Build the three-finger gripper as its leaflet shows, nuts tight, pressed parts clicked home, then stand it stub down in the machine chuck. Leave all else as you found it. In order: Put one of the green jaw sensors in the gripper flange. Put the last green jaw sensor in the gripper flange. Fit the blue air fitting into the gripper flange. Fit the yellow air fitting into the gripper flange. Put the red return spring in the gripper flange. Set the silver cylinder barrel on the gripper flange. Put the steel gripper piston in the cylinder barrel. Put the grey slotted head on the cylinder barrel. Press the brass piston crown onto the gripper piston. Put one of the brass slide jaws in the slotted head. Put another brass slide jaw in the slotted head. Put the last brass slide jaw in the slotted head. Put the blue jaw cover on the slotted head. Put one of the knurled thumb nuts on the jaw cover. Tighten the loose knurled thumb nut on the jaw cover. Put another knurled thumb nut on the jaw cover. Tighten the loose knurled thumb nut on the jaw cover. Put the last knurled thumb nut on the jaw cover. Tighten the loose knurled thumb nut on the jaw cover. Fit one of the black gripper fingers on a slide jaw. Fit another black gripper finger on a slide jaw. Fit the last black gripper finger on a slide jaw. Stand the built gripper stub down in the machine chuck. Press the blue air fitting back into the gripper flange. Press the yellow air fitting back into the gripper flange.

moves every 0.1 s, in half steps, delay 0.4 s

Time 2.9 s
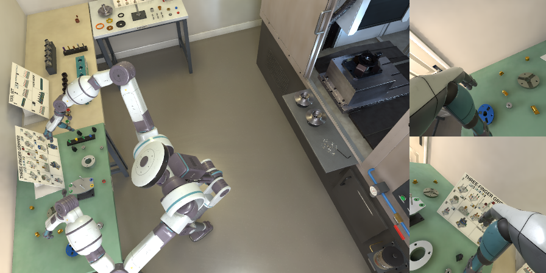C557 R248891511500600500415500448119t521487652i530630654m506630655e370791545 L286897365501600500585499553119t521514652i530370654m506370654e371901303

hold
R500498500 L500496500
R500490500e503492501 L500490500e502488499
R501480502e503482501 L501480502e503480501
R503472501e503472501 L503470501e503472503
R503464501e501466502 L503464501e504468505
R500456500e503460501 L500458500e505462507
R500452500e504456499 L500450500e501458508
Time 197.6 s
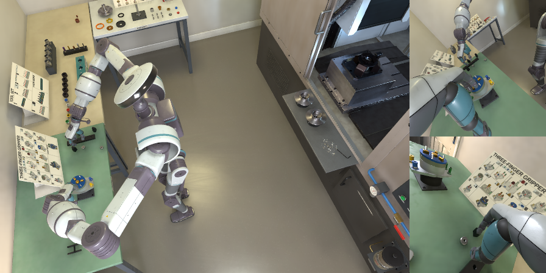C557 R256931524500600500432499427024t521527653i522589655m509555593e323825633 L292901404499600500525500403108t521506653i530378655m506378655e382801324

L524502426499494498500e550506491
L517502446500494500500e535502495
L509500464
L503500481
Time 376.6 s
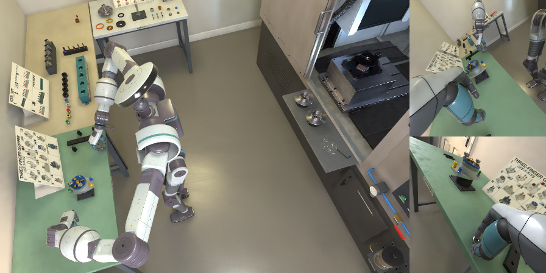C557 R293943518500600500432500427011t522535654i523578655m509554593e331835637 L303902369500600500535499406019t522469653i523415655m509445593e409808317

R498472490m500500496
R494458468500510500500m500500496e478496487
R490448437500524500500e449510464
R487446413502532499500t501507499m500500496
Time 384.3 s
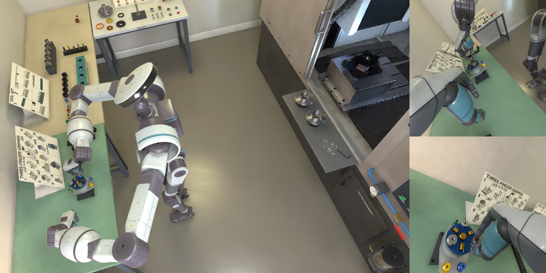C557 R281908450499600499400499506010t522536653i524577655m509556579e283855561 L303901369500600500535499406019t522469653i523415655m509445593e410808317

R497496497
R497500497
R499502496
R501502497
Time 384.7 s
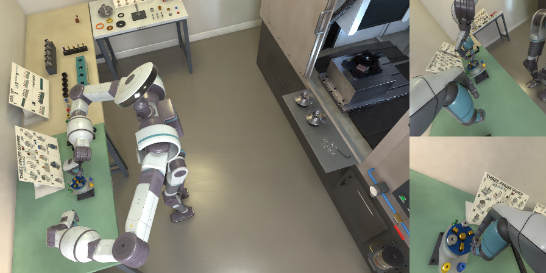C557 R281908450499600499400499506010t522536653i524577655m509556579e284855561 L303902369500600500535499406019t522469653i523415655m509445593e410808317

R504502499
R504502500
R505502502
R503502503
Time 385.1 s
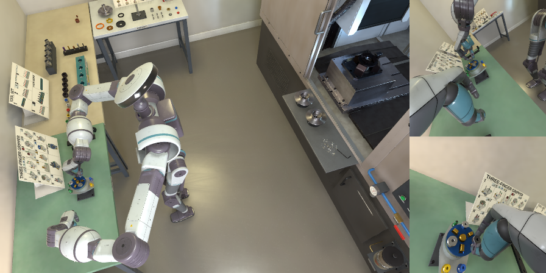C557 R281907449499600499400499506010t522537653i524577655m509556579e283855561 L303902369500600500535499406019t522469653i523415655m509445593e409808317

R501502504
R500502504
R498502505
R497502503
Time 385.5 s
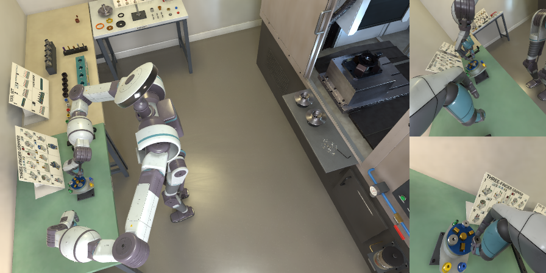C557 R282908449499600499400499506010t522537653i524578655m509556579e283855561 L303902369500600500535499406019t522469653i523415655m509445593e409808317

R496502500
R496502500
R495502498
hold
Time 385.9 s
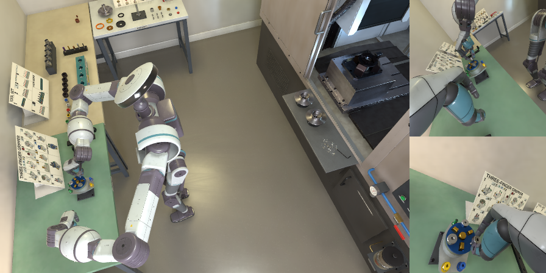C557 R282908450499600499400499506010t522537653i524578655m509556579e284855562 L303902369500600500535499406019t522469653i523415655m509445593e410808317

R497502499
R499502498
hold
hold
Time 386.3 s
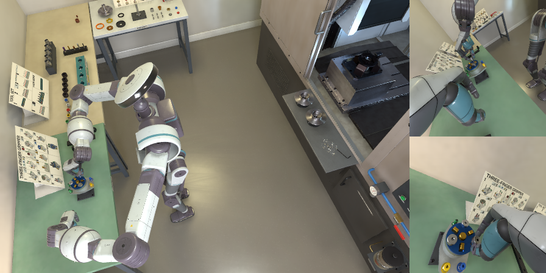C557 R281908450499600499400499506010t521536653i524577655m509556579e284855562 L304902369500600500535499406019t522469653i523415655m509445593e410808317

hold
hold
R499500503
R499502503
